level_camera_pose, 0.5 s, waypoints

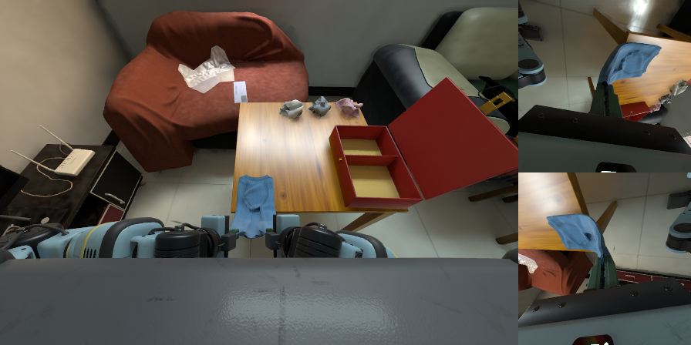R 32 501 111, -31 89 35, 0 36 -93, 4. L -70 501 109, 32 88 35, 0 -37 93, 4. Base. Head 0 58. Camera 1217, 0 85 53, 100 0 0
R508625278469589535500536407004 L483625277532588535500463593004 B500500500 E500500

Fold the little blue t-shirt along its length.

R508620290469593521500522403000 L482620289531592522501477597005
